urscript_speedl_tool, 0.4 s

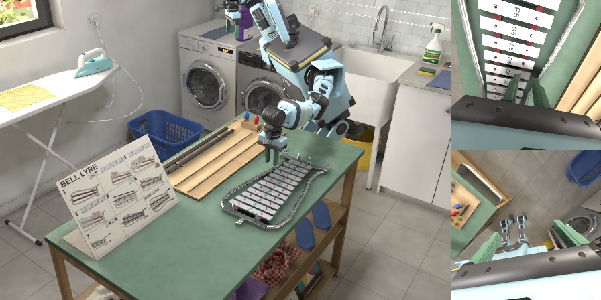R 41 760 2520, 0 100 0, -37 0 93, 110. L 193 1030 1629, 0 100 -1, -81 1 59, 27. Base. Camera 1145, 0 51 86, 100 0 0

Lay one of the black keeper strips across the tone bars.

speedl(in_tool([0.000, 0.000, 0.000, 0.00, 0.00, 0.00]), a=5) # right
rq_move(0) # right
speedl(in_tool([0.000, 0.000, 0.000, 0.00, 0.00, 0.00]), a=5) # left
rq_move(192) # left
set_base([-0.009, 0.035, -0.079])
